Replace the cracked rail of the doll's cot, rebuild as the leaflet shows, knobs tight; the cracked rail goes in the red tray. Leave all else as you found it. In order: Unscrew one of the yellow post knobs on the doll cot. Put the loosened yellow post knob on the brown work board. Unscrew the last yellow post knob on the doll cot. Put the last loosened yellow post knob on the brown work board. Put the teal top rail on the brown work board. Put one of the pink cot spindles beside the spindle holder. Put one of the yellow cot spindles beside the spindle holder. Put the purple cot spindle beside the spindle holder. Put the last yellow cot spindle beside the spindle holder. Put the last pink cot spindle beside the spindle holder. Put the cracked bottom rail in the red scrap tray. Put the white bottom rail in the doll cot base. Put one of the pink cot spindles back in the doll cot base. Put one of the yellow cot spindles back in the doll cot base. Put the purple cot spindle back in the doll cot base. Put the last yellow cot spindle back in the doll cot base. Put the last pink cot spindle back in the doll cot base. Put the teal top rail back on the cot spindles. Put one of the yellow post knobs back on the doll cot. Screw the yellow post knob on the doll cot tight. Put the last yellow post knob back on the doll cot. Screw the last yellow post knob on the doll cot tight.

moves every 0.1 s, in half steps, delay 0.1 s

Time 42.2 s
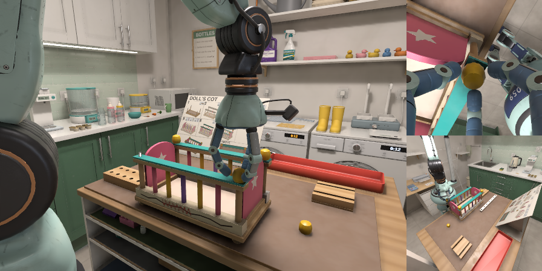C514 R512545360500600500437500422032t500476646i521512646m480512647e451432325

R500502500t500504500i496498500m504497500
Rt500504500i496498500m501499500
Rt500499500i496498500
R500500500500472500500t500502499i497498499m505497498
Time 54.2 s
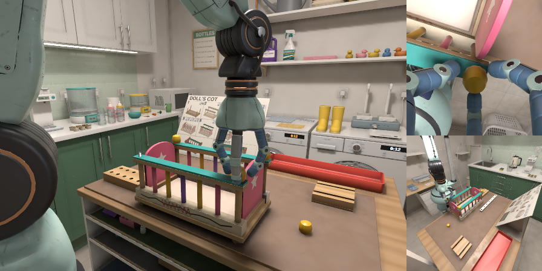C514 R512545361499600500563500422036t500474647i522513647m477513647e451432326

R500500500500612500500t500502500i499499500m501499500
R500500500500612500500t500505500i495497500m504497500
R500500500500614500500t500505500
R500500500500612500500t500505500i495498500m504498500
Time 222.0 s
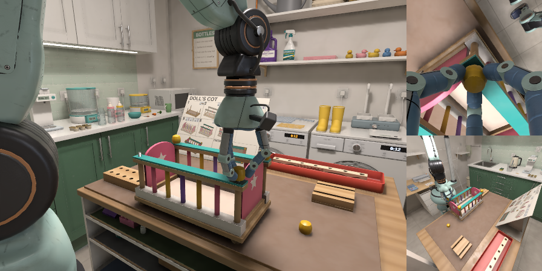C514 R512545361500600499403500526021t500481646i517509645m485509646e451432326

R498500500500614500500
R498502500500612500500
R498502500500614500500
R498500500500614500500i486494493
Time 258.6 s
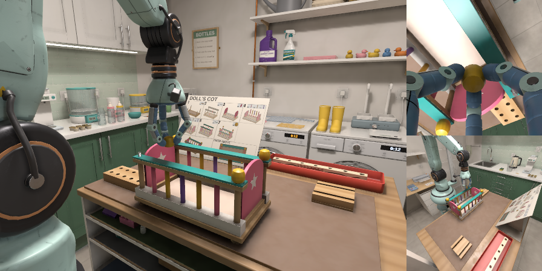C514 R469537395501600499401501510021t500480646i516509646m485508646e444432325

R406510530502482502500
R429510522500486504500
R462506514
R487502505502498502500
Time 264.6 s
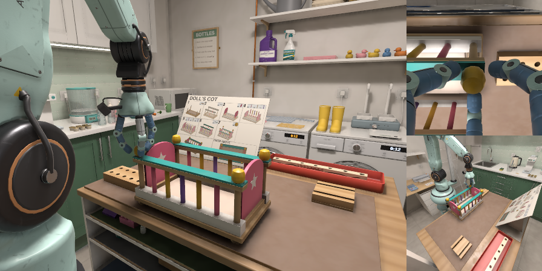C514 R452545400500600499447500585036t500474647i522513647m478513647e444432330

R500500500500388500500
R500500500500390500500
R500500500500388500500
R500500500500388500500
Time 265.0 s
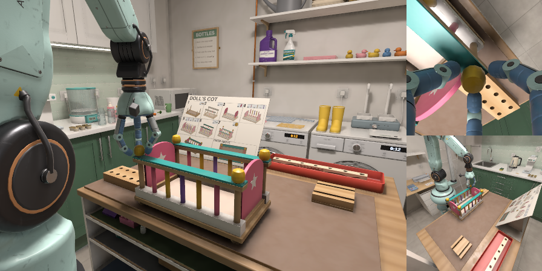C514 R452545400499600499402500518036t500474647i522513647m478513647e444432330

R500500500500388500500t500505500i495497500m504497500
R500500500500388500500
R500500500500388500500t500505500i495497500m504497500
R500500500500388500500t500505500i495497500m505498500
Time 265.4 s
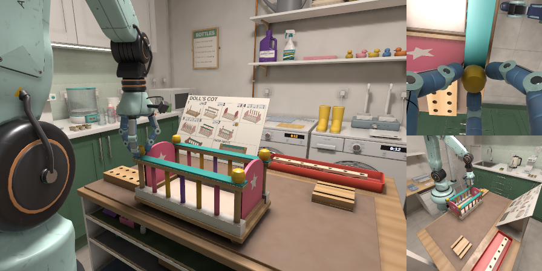C514 R452545400499600499421499438028t500478647i519511647m481511647e444432331

R500500500500404500500t500501500i499499500m505498500
R500500500500482500500m505498500
R500500500502566500500t500505498i494496497m504498498
R500500500502604500500t500510496i487493494m509495495
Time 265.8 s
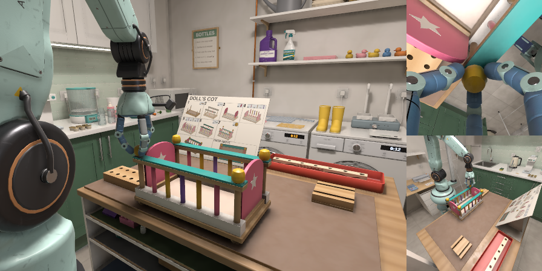C514 R452545400500600499449499414024t500479647i518510648m484510647e444432331

R500500500500612500500t500515494i481490490m514491491
R500500500498610500500t500515493i481490490m515491491
R500500500500614500500
R500498498500612500500
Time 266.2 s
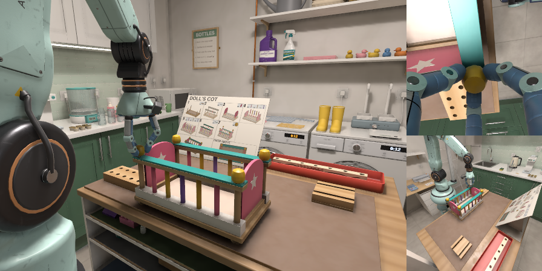C514 R452545400500600499402499480021t500481647i516510647m485508646e444432331

R498498498500610500500
R498500500500612500500
R498498500500612500500
R498498500500614500500
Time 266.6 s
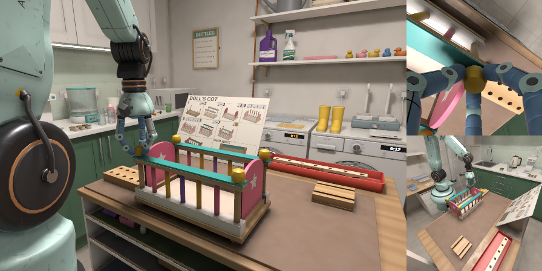C514 R452545400500600499420500559021t500481647i516510647m484508646e444432330

R498498500500612500500
R498498500500614500500
R498498500500612500500
R498498500502612500500i484489490m516493491
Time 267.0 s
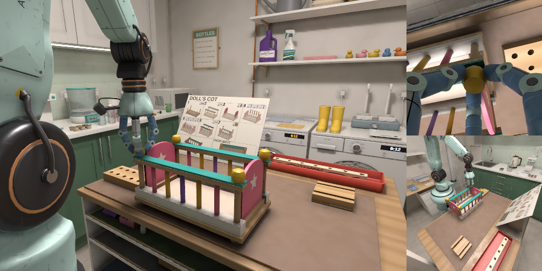C514 R452545400500600499491501600021t500481647i516510647m484508646e444432331

R498498500502612500500
R498498502500612500500
R498498502500612500500
R498498502502612500500
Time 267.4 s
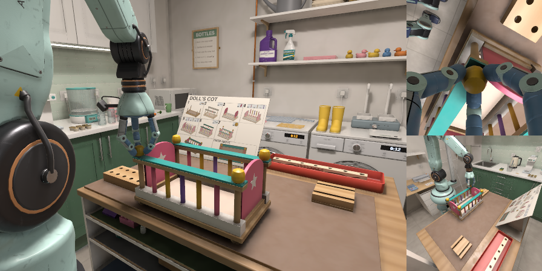C514 R452545400501600499567501574021t500481646i516510647m484509646e444432331

R498498502502612500500
R498498502500612500500
R498498502500614500500
R500498502502612500500
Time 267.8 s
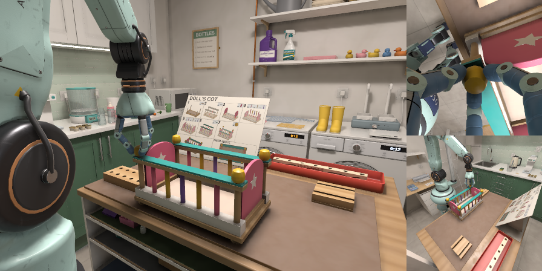C514 R452545400500600499600500499021t500482646i516510647m484509646e444432331

R500498502502612500500
R500498502500612500500
R500498502500612500500t500510496i487491493m512494494
R500498502500612500500t500503499i495497498m504498498
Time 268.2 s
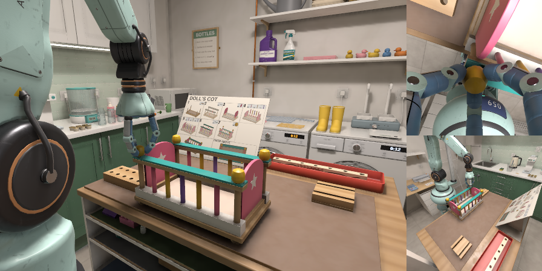C514 R452545400500600499566499425021t500482646i516510647m485509646e444432331

R500498500500604500500t500499500i501500500m499500500
R500498500500566500500t500497500i502501500m497501500
R500498500500524500500t500495500i504502500m496502500
Rt500494500i505503499m494503500
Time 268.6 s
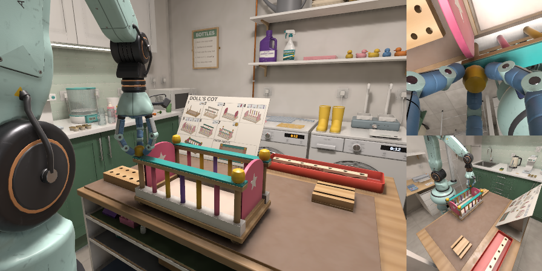C514 R452545400500600499512499401026t500479647i519511647m482510646e444432331

Rm496502500
Rt500498500i502501500
hold
R502500500
R502500498500492500500
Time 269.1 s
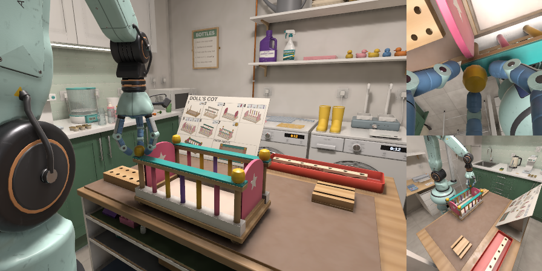C514 R452545400500600499512499401036t500474647i523513647m478513646e444432331

R502500498500456500500
R500500500500418500500
R500500500500400500500
R500500500500396500500
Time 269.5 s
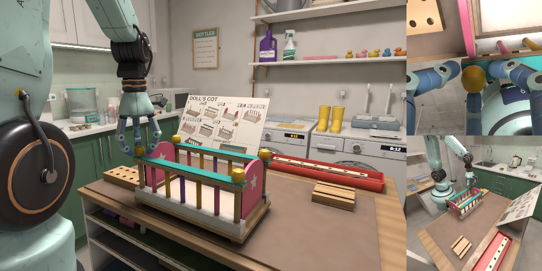C514 R452545400500600499542499409036t500474647i523513647m478513646e444432330

R500500500500396500500
R500500500500396500500
R500500500500396500500
R500500500500396500500
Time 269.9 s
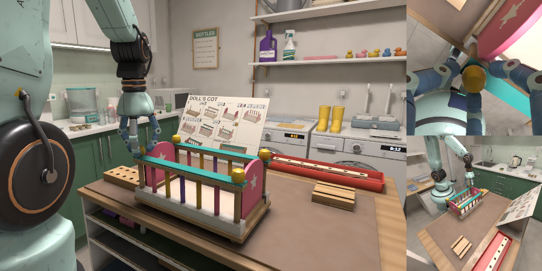C514 R452545400500600499594499465036t500474647i523513647m478513646e444432330

R500500500500398500500
R500500500500394500500
R500500500500396500500
R500500500500398500500
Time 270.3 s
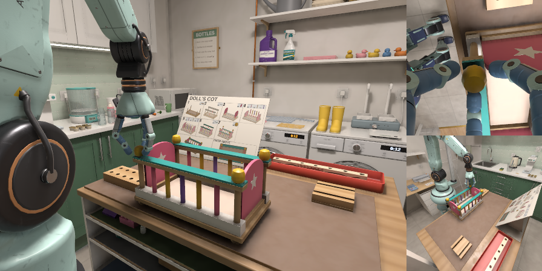C514 R452545400500600499591500542036t500474647i523513647m478513646e444432330

R500500500500396500500
R500500500500394500500
R500500500500398500500
R500500500498398500500
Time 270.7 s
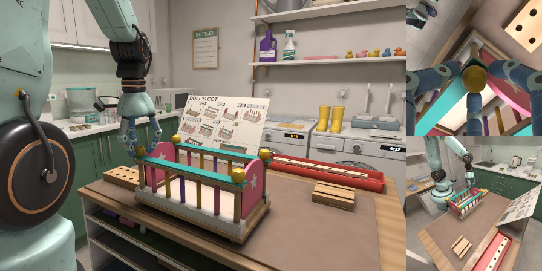C514 R452545400500600500535500594036t500474647i523513647m478513646e444432330

R500500500498394500500
R500500500500394500500
R500500500500394500500
R500500500500396500500
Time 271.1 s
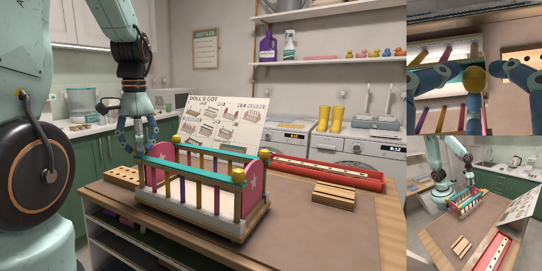C514 R452545400500600499459500591036t500474647i523513647m478513646e444432330

R500500500500396500500
R500500500500396500500
R500500500500396500500
R500500500500394500500
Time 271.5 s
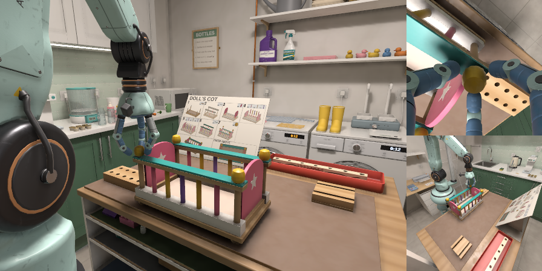C514 R452545400499600499407500536036t500474647i523513647m478513646e444432330

R500500500500394500500
R500500500500396500500t500506500i495497500m504498500
R500500500500396500500
R500500500500398500500t500506500i495497500m504498500
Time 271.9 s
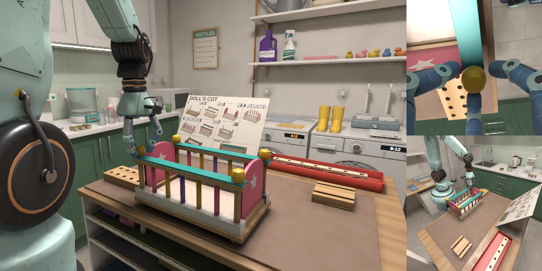C514 R452545400499600499409499459034t500475647i522513647m478512646e444432330

R500500500500394500500t500506500i495497500m504498500
R500500500500410500500t500501499i495497499m504498500
R500500500500486500500i495497499m500500499
R500500500500566500500t500507497i494496497m507497497
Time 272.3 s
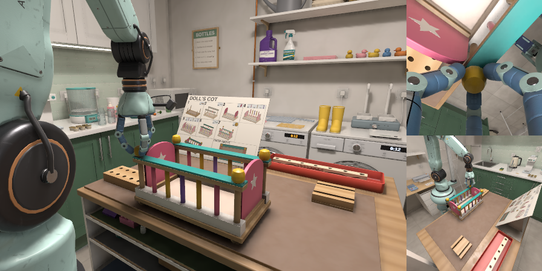C514 R452545400500600498460498408024t500480647i517510647m482510647e444432331

R500500500500606500500t500512496i489493494m512494494
R500500500500612500500t500516494i483491490m517490491
R500500498500612498500i482491490
R500500498500612500500
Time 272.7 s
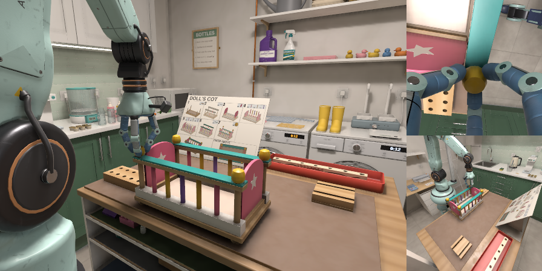C514 R452545400499600499413499450022t500482647i516509647m483510646e444432331

R500498500500614500500
R500498500500612500500
R498498500500610500500
R500498500500612500500
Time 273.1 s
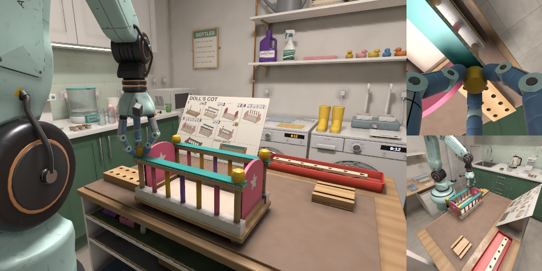C514 R452545400500600499405500531021t500482647i516509647m483510646e444432330

R500498500500610500500
R500498500500610500500
R500498500500612500500
R500498502500614500500
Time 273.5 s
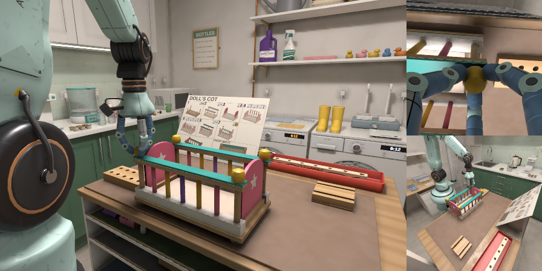C514 R452545399500600499459501591021t500482647i516509647m484510646e444432330

R500498502500614500500
R500498500502612500500
R502498500502610500500
R502498500500612500500
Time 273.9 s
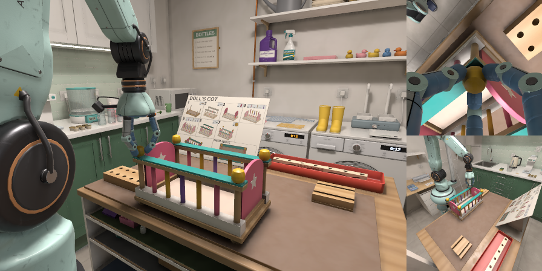C514 R452545400500600499541501591021t500482647i516509647m484510646e444432330

R502498500500614500500
R502498500500612500500
R502498500500610500500
R502498500500612500500
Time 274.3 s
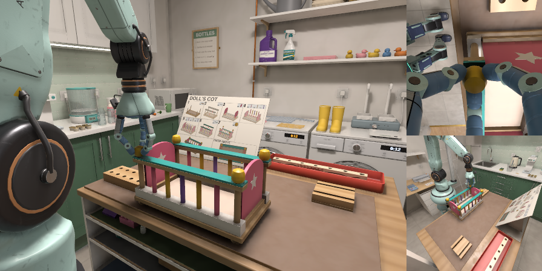C514 R452545400500600499595500531021t500482647i516509647m484510646e444432330

R502498500500614498500
R502498498500612498500
R502498498500610500500
R502498498500612500500t500510495i486493492m511492494
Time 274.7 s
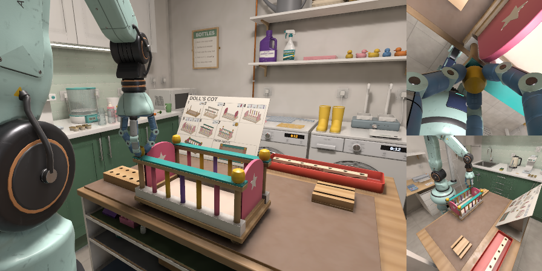C514 R452545400500600499586499450021t500482647i516509647m483510646e444432331

R502498498500614500500t500504499i495498498m504497499
R500498498500606500500t500499500i501501500m499501500
R500498498500566500500t500497500i503502500m498502500
Rt500496499i504502499m496503499
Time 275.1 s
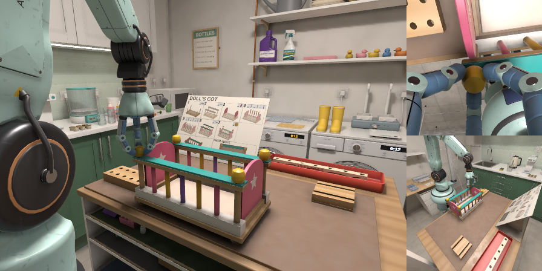C514 R452545400500600499522499402024t500480647i517509647m482510647e444432330

Rt500493499i506504499m494504499
R500500500498500500500t500495499i504503500m497502500
Rt500498500
hold
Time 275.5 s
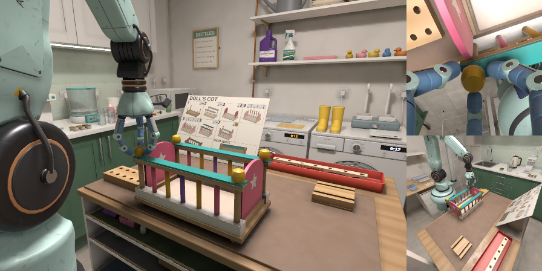C514 R452545399500600499512499401036t500474646i522513646m478513646e444432330

R500500500500492500500
R500500500500454500500
R500500500500412500500
R500500500502392500500
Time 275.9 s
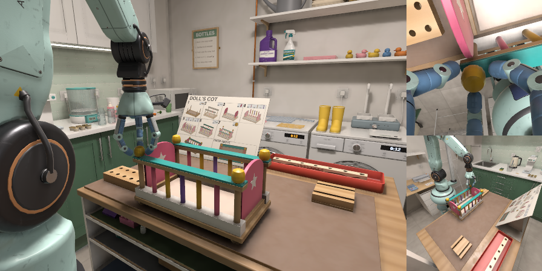C514 R452545400500600499526499404036t500474647i523513647m478513646e444432331

R500500500502390500500
R500500500500388500500
R500500500500390500500
R500500500500388500500
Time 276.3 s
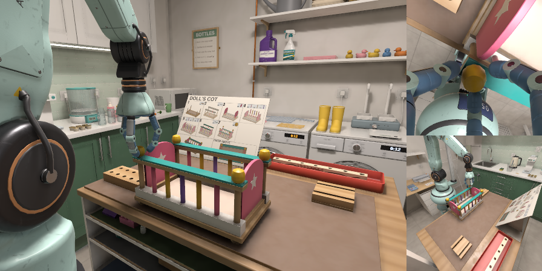C514 R452545400500600499589499454036t500474647i523513647m478513646e444432330

R500500500500388500500
R500500500500388502500
R500500500498386502500
R500500500500388500500
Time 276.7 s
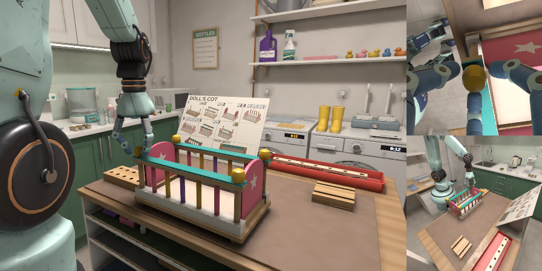C514 R452545400500600499594501534036t500474647i523513647m478513646e444432330

R500500500500390500500
R500500500500388500500
R500500500500390500500
R500500500500388500500
